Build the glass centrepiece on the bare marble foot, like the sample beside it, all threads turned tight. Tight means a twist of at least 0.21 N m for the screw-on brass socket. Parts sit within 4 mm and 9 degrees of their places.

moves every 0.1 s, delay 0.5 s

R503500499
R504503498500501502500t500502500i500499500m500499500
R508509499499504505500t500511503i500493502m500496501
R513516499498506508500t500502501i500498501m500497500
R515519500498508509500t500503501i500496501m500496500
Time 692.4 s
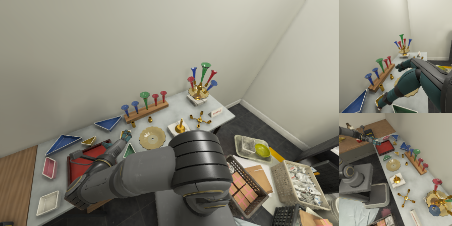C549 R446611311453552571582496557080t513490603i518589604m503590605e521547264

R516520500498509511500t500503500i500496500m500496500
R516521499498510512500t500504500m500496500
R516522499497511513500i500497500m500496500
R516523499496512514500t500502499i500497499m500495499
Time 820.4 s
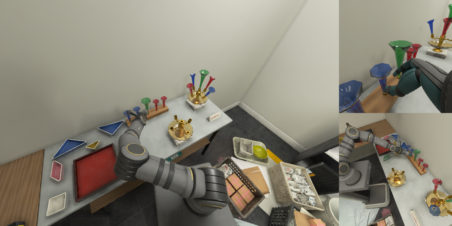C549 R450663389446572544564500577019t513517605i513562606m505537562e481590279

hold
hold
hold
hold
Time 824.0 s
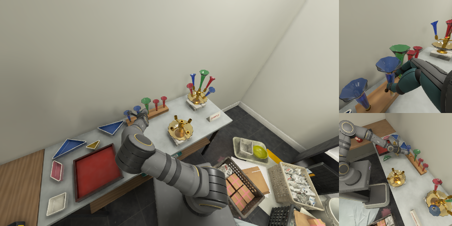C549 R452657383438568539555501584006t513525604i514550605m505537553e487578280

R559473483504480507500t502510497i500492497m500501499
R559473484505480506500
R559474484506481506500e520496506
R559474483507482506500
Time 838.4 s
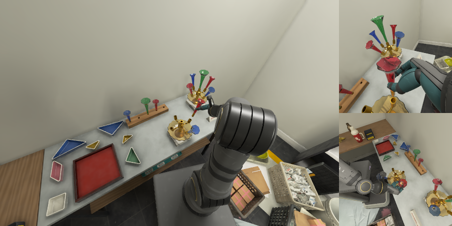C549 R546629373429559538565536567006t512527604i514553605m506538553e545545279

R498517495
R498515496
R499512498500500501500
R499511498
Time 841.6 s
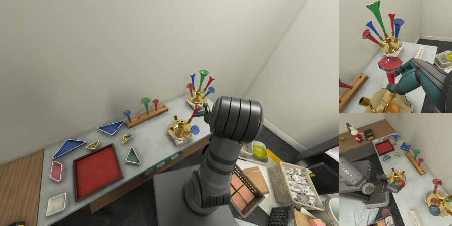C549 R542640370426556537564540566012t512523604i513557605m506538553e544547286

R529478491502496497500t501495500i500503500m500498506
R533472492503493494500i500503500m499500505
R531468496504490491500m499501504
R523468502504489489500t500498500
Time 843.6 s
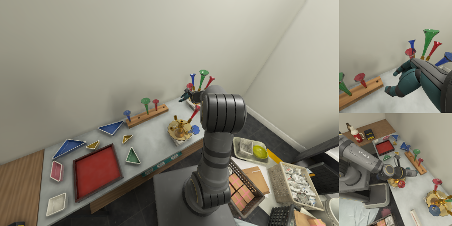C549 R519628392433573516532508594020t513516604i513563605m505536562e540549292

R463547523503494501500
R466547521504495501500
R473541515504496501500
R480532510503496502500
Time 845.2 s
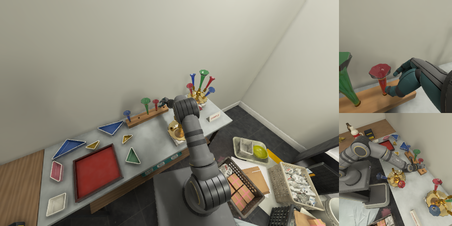C549 R484663413430570510515500599020t513516604i513563605m505536562e525580321

hold
hold
hold
R495508498e482518502
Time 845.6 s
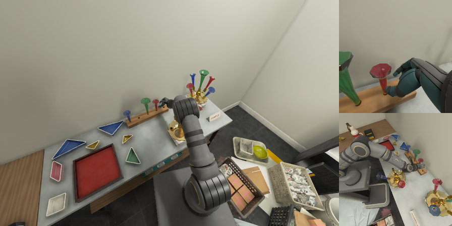C549 R484663413430570510515500599020t513516604i513563605m505536562e525580321

R488514498500500499500t500503500i500498500e479523504
R484519499t500505500i500496500
R485517499i500496500
R492512498t500504500i500496500
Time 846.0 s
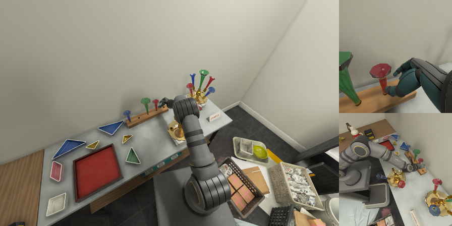C549 R484663413430570510515500599020t513516604i513563605m505536562e525580321

Rt500504500i500496500
R501501498i500496500
Rt500504500i500495500
Ri500495500
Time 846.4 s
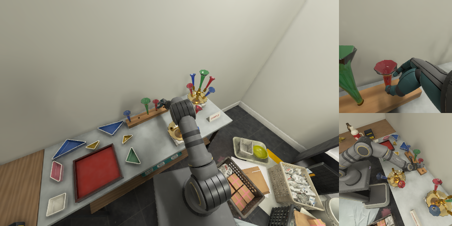C549 R480667413430571510515500599016t513520604i513560605m505536562e522583321

Rt500504500i500495500
Rt500501500i500499500
Rt500505498i501495498m500500499
Rt500506498i501494498m500500497
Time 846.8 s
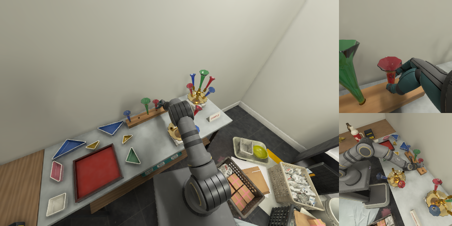C549 R478669413430571510515500599010t513524604i513556605m505536562e521585322

Rt500508498i501492498
Rm500500497
Rm500500497
Rt501508498
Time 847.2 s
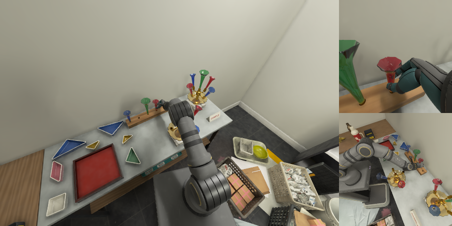C549 R478669413430571511515500599007t513525605i513554606m505536562e521585322

R501501497m500500497
hold
hold
R501490497m500500498
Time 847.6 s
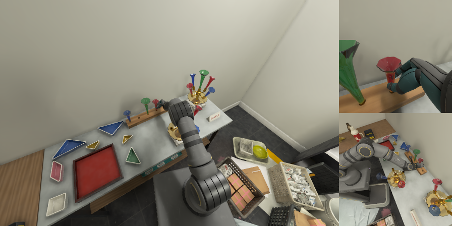C549 R478669413430571511515500599006t513526604i513552605m505536559e521585322

R502478496
R505469495499498501500
R511468491497496501500t501505499i501496499m500501499
R521469484496493502500i501495499m500501500
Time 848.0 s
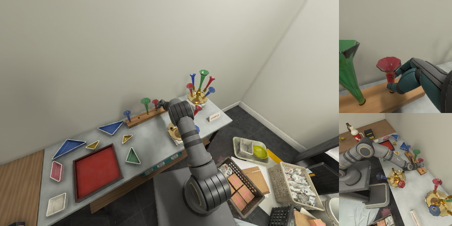C549 R478669413430571511515500599006t513526604i513552605m505537556e521585322

R530469475496490502500t501506498i501493498
R532471461497487500500t501508498
R529471451498485498500i501491497m500500499
R522472444499484496500t501509498i501491497
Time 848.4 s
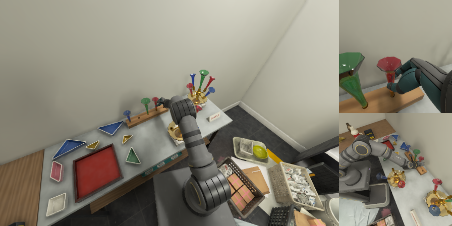C549 R478662413430571510514500599005t513526604i513552605m505537554e522581320

R516472441501483495500
R511473440502483493500
R507473439503483492500
R506473439503483490500
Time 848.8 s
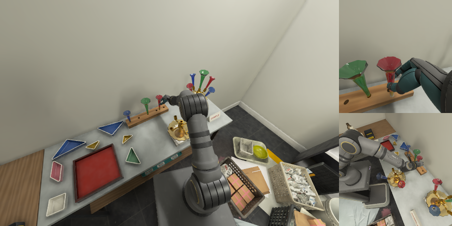C549 R487651403429570499502504600006t513526604i513552605m505537554e529570316

R505473438504483490500
R506474438504483489500
R508476439505483488500
R511481445505484487500
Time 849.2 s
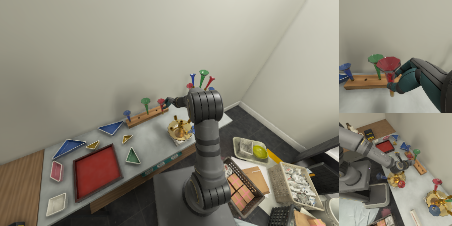C549 R492640384435575488484502599005t513526604i513552605m505537553e534557304

R513488454505485488500
R514498468504487489500
R513506481503489491500
R510508491501493494500
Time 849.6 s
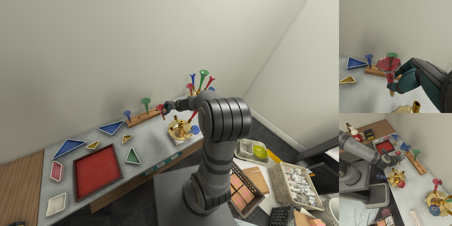C549 R493631362448583481465500594005t513526604i513552605m505537553e538547286

hold
R505503499
Rt501507498i501494498
Rt501504499i500497499m500500501
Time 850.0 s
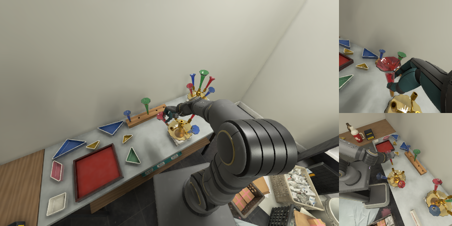C549 R497627348464591479450500587005t513526604i513552605m505537553e544543269

Rm500500502
Rm500500503
R504502500
R505503501
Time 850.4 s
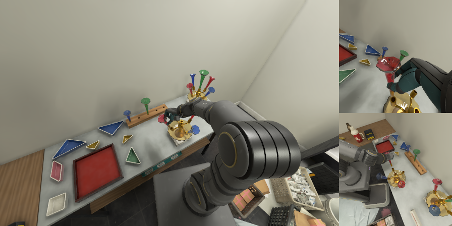C549 R498628346468592478446501584005t513526604i513552605m505537553e544543268

R506503501
hold
hold
hold
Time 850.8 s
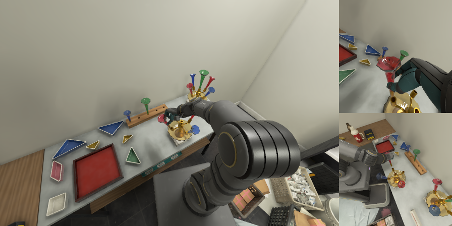C549 R498628346468592478446501584006t513526604i513553605m505537555e544543268

hold
hold
hold
hold
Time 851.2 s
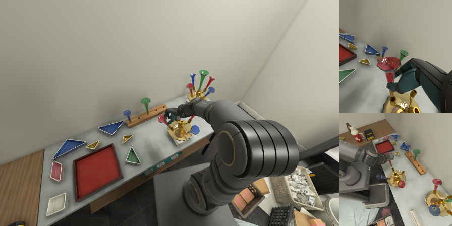C549 R499629346468592478446501584006t513526604i513553605m505537556e544543268

R506507502
R509512504499500499500
R510516505
R509515504
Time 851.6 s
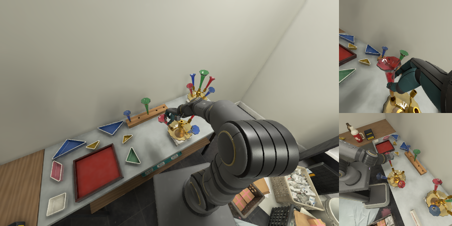C549 R499629346468592478446501584006t513526604i513553605m505537556e544543268

R508513502
R507511501
hold
hold
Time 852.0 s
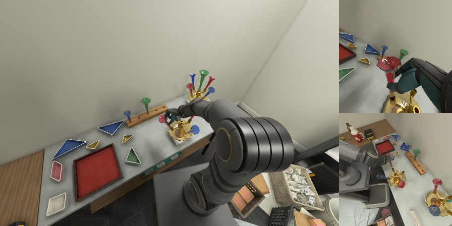C549 R500631347468592478446502584006t513526604i513553605m505537556e543544270

hold
R504502500
hold
hold
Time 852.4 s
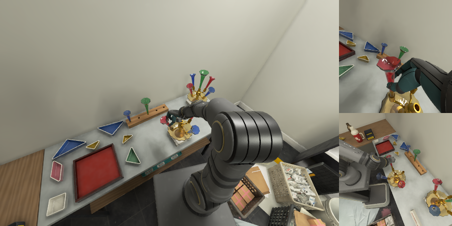C549 R501635348468592478446502584006t513526604i513553605m505537556e542544274

R506508501
R507514502t500503499i501496499
R508515502t500501500i500499500
R506510502t500499500i500501500
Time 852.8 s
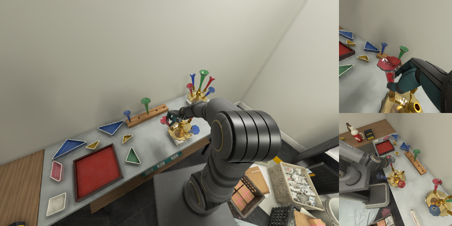C549 R502635348468592478446502584006t513526604i513553605m505537556e542544274

R505505501t500499500i500502500
Rt500498500i500502500
Rt500495500i500504500m500500502
Rt500496500i500503500m500499503
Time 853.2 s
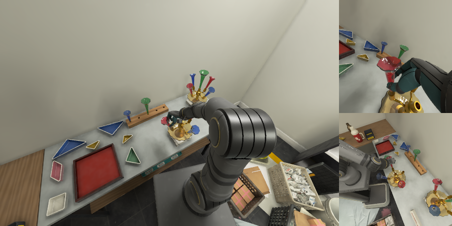C549 R502637349468592478446502584006t513526604i513553605m505537556e541544276

Rm500499504
R503501500t500498500i500502500m500499503
R506494501t500497500i500503500m500500502
R508487504t500498500i500502500m500500502
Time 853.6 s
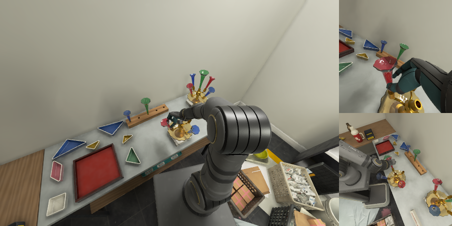C549 R503639349468592478446502584009t513524605i513555605m505537556e541545278

R510482507501501500500t500496500i500503500
R510484511503503500500
R506492520505505499500
R500501529507507499500
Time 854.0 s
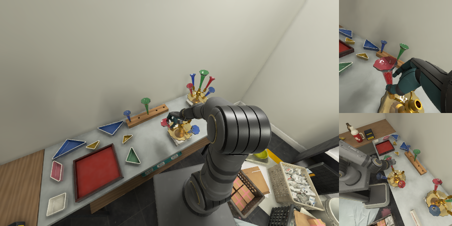C549 R503639349468592478446502584014t513521605i513558605m505536560e541545278

R487508537509508500500
R475512540509510502500
R463513537509511503500
R453512532507512505500
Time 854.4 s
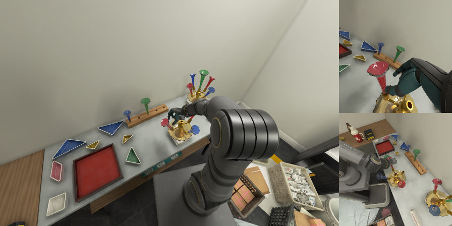C549 R505633352468593480448500586019t513517605i513562605m505536562e542544275

R446510525505511507500e467516529
R443509519503511508500
R441511515501511510500
R441514512499511511500
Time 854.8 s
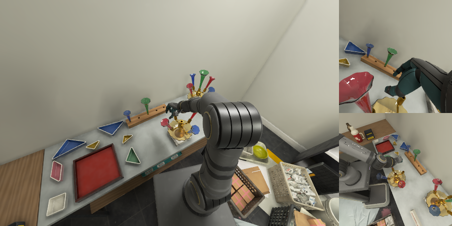C549 R501634363467594491456492589020t513517605i513562605m505536562e539545281

R442520511497511512500
R444524511496511512500
R447530510494511513500
R450535510493511514500
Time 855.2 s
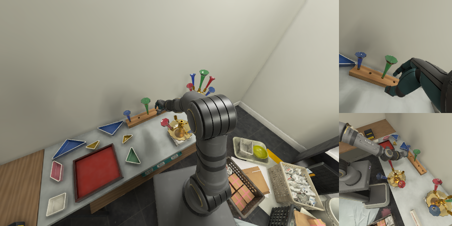C549 R480638375458591503471483594020t513516605i513562605m505536562e532549289

R455540509491510514500
R461541509490510514500
R470537507491509512500e462553518
R479529505493507510500e468547513
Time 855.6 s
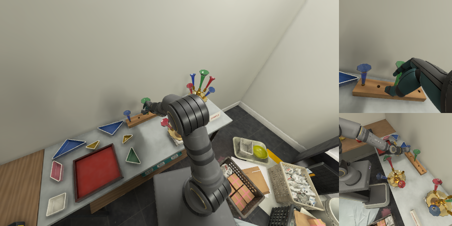C549 R459644379447585506486484598020t513516605i513562605m505536562e521555295

R489517502496504506500
R497507501498502503500
hold
hold
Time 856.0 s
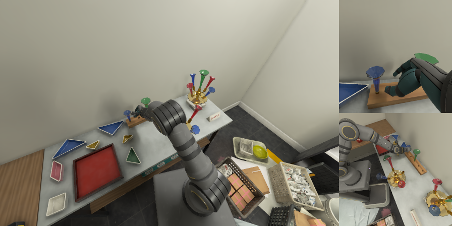C549 R442657382435576504500495600020t513516605i513562605m505536562e509567303

hold
hold
R503499499
R502498499
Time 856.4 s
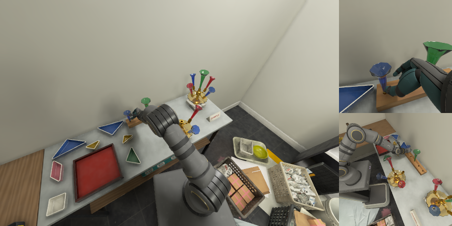C549 R437663383430571503505500600020t513516605i513562605m505536562e504574305

hold
hold
hold
hold
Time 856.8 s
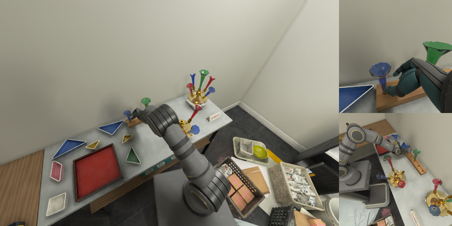C549 R437663383430571503505500600020t513516605i513562605m505536562e504574306

hold
hold
R496506500
R489512501t500504500i500497500
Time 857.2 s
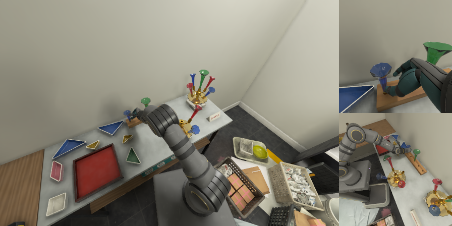C549 R437663383430571503505500600020t513516605i513562605m505536562e504574305

R485517501t500506500i500495500
R487515501501501501500t500506500i500495500
R493510499t500505500i500495500
Rt500505500i500495500
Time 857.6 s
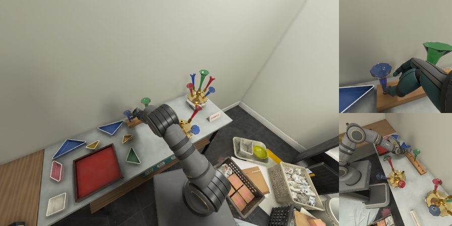C549 R437663383430571503505500600020t513516605i513562605m505536562e504574305

R502500500500500500500i500495500
R503499500t500504500i500494500
Rt500501500i500498500
Rt500505498i500495498
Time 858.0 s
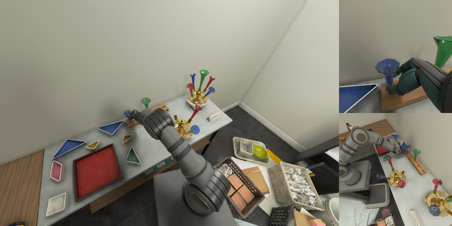C549 R432668384430571503505500600013t513521605i513558605m505536562e501579306

Rt500509497i501492497m500500498
Rt501510497i502491497m500500497
Rt501510497
Ri501491497m500500497
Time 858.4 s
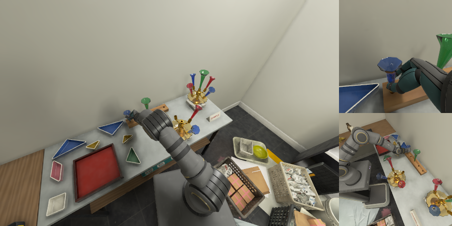C549 R430669384429571504505500600007t513525605i513553606m505536562e500581306

Rm500500497
R504497500
R503488500
R504476500500501500500m500500497
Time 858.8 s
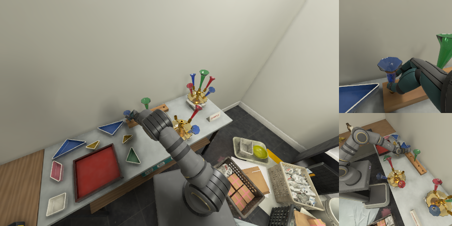C549 R430669383429571504505500600005t513526604i513552605m505536560e500581306

R508466500500504498500
R515461499499508497500
R527460499498513494500
R541460499496518493500m500501499
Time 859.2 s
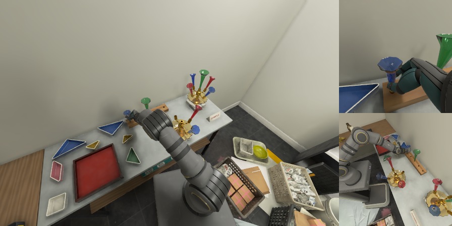C549 R430668383429571504505500600005t513526604i513552605m506536557e500581306

R552462500496521492500
R559464500496522492500
R562467501497522491500
R564469501497522491500
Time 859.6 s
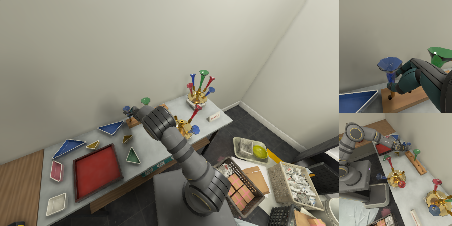C549 R433657383431572507511501599005t513526604i513552605m506536554e502574302

R564470501497522492500
R565471500497523492500e488503484
R566472500497523492500e489505488
R567474500497523492500
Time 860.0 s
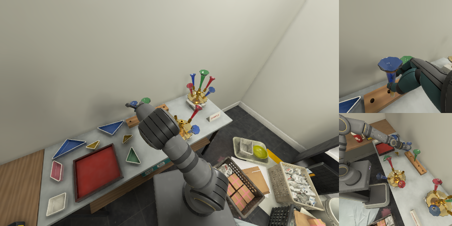C549 R450645384441579519534503594006t513526604i513552605m506537553e503563290

R567475499497523492500
R566477498497523493500
R562481497497522493500
R556487496498520494500
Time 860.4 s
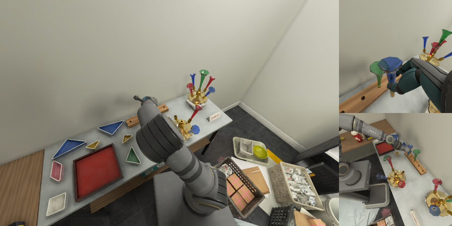C549 R469637384453584527555503583006t513526604i513552605m506537553e505557281

R543497494498517495500
R531504493499513496500
R518505494499508497500
R509502497500504498500
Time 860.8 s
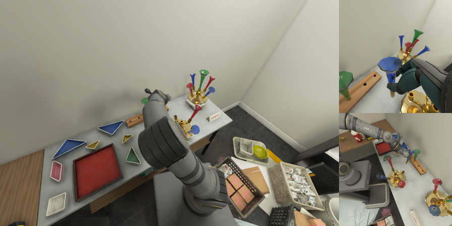C549 R494628384471589534578501563006t513526604i513552605m506537553e507555277

hold
hold
hold
hold
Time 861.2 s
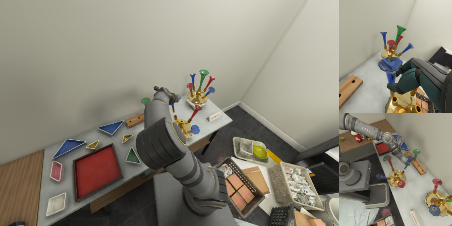C549 R508628382483592536589498546006t513526604i513552605m506537553e506555276

hold
hold
hold
hold
